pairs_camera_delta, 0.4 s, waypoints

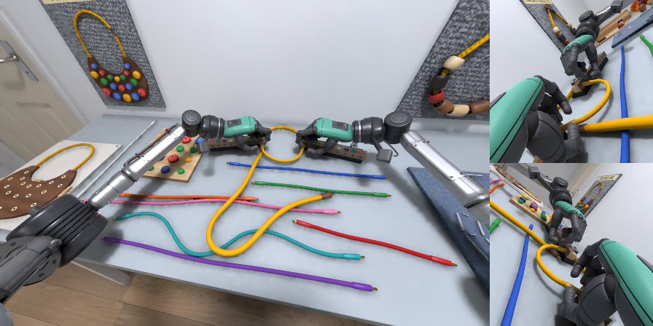R 177 -43 539, -47 46 75, -80 -58 -15, 7, tips 18 31 106, 18 62 108, 6 44 74, -10 40 66, -21 39 59. L 54 -52 558, 60 51 62, -78 53 32, 6, tips 18 -32 106, 18 -62 108, 7 -43 74, -10 -41 65, -21 -39 59. Base. Head 10 27. Camera 379, -5 -72 -69

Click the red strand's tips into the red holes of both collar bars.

R: position x=+18 y=+7 z=-46 rotation rx=-3.0 ry=+6.8 rz=+4.6 grip=+1 thumb thumb_x=+0 thumb_y=+0 thumb_z=+0 index index_x=+0 index_y=+0 index_z=+0 middle middle_x=+0 middle_y=+0 middle_z=+0 ring ring_x=+0 ring_y=+0 ring_z=+0 little little_x=+0 little_y=+0 little_z=+0 | L: position x=-2 y=+5 z=-42 rotation rx=-2.0 ry=-5.6 rz=-2.3 grip=-1 thumb thumb_x=+0 thumb_y=+0 thumb_z=+0 index index_x=+0 index_y=+0 index_z=+0 middle middle_x=+0 middle_y=+0 middle_z=+0 ring ring_x=+0 ring_y=+1 ring_z=+0 little little_x=+0 little_y=+0 little_z=+0 | base forward=+0 left=+0 turn_left=+0.0 | head pan=+0.1 tilt=+0.0
